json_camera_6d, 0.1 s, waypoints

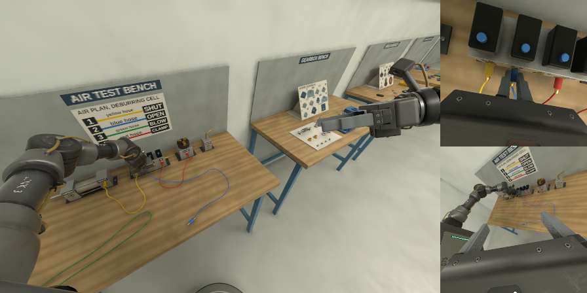R 246 -53 348, -85 13 51, 49 -20 85, 110. L -442 139 877, -23 41 88, 87 -32 37, 13. Base. Camera 737, 0 -75 -66
{"right": {"position": [0.246, -0.053, 0.348], "rotation": [-0.213, -0.971, -0.109, 0.486, -0.202, 0.851], "gripper": 0.110}, "left": {"position": [-0.442, 0.139, 0.877], "rotation": [-0.440, -0.852, 0.284, 0.869, -0.324, 0.373], "gripper": 0.013}, "base": [0.000, 0.000, 0.000]}

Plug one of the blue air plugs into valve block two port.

{"right": {"position": [0.245, -0.055, 0.351], "rotation": [-0.214, -0.971, -0.107, 0.486, -0.200, 0.851], "gripper": 0.110}, "left": {"position": [-0.447, 0.134, 0.886], "rotation": [-0.451, -0.853, 0.261, 0.861, -0.340, 0.379], "gripper": 0.001}, "base": [0.000, 0.000, 0.000]}
